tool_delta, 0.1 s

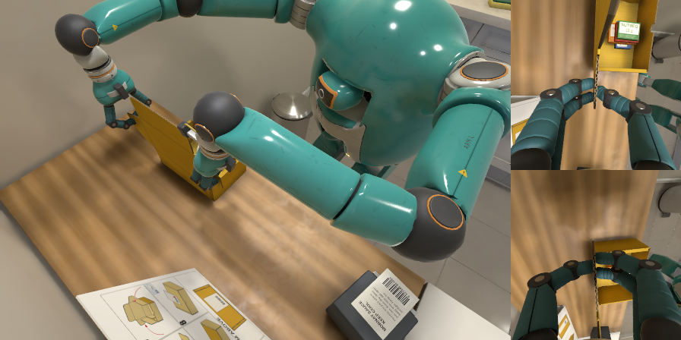R -304 499 527, 13 99 4, 63 -11 77, 0, tips 0 -9 129, 12 6 130, -12 5 130. L -87 486 350, -17 95 26, 62 -11 77, 0, tips 0 6 142, 12 -8 144, -12 -8 144. Base. Camera 655, 1 80 60, 100 -1 0

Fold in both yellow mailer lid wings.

R493507500506499530500t500515489i500487492m500487491 L496507499511501472500t500480488i500517492m500517492 B500500500
